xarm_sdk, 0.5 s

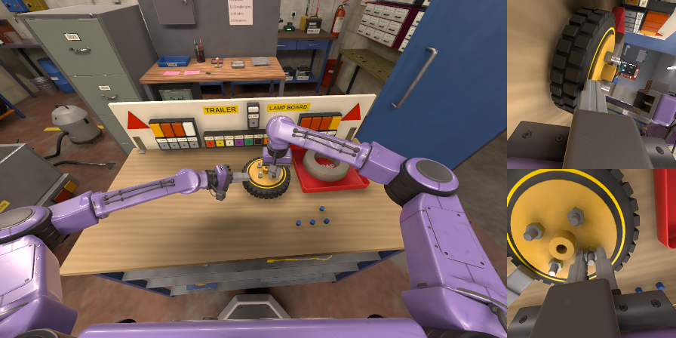R 542 -85 73, 0 0 -100, -9 -100 0, 16. L 541 23 67, 37 -85 -36, 15 -33 93, 0. Base. Head -1 48. Camera 127 -1 570, 67 -1 -74, -1 -100 0
right.set_servo_cartesian([541.9, -85.3, 72.5, 179.8, -0.1, -5.2])
right.set_gripper_position(145)
left.set_servo_cartesian([540.8, 23.5, 66.8, 111.2, 0.0, 23.6])
left.set_gripper_position(0)
base.move(0.0, 0.0, 0.0)
head.move(-0.8, 48.1)

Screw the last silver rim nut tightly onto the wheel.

right.set_servo_cartesian([545.7, -79.3, 71.3, 180.2, 0.1, -55.3])
right.set_gripper_position(0)
left.set_servo_cartesian([541.8, 23.7, 61.0, 112.1, 0.1, 23.5])
left.set_gripper_position(1)
